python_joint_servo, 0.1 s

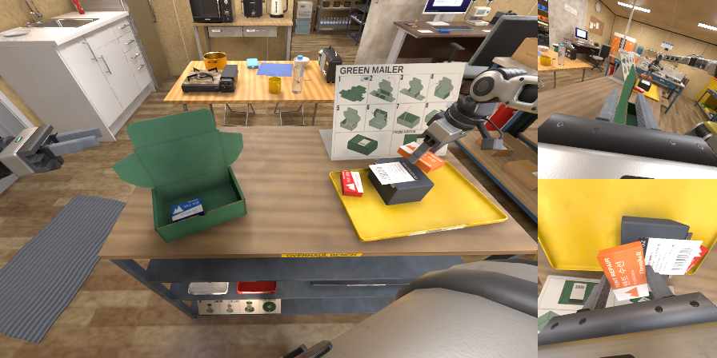R joints 63 97 -77 85 97 -66 -15, 345 -598 962, 19 0 -98, -3 100 0, 59. L joints 61 17 -9 30 106 -101 97, 591 157 1079, 0 -100 0, -99 0 11, 30. Torso joints 464. Base. Head -24 47. Camera 113 -32 1337, 62 -28 -73, -41 -91 0
right.servo_j([1.103, 1.699, -1.341, 1.487, 1.698, -1.158, -0.263])
right.gripper.move(0.059)
left.servo_j([1.062, 0.300, -0.158, 0.517, 1.853, -1.755, 1.687])
left.gripper.move(0.030)
torso.move(0.464)
base.move(0.000, 0.000, 0.000)
head.move(-0.418, 0.819)

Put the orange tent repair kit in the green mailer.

right.servo_j([1.095, 1.674, -1.304, 1.643, 1.620, -1.172, -0.068])
right.gripper.move(0.049)
